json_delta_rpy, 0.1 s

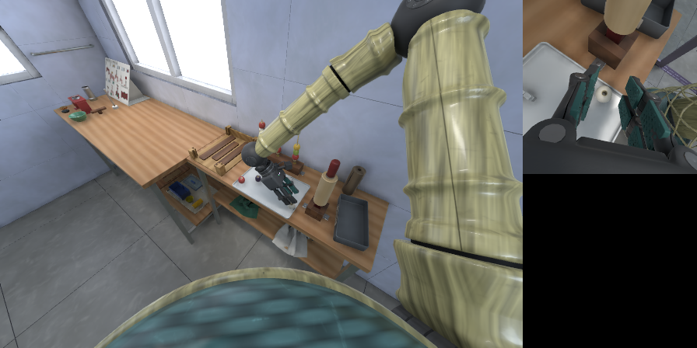R 540 -166 81, -25 -59 -76, -93 37 2, 39. Head -6 46. Camera 130 -9 642, 69 -7 -72, -10 -99 0

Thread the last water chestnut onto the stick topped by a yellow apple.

{"arm": {"position": {"x": -0.6, "y": -1.1, "z": -3.0}, "rotation": {"roll": 0.0, "pitch": -0.3, "yaw": 0.0}}}
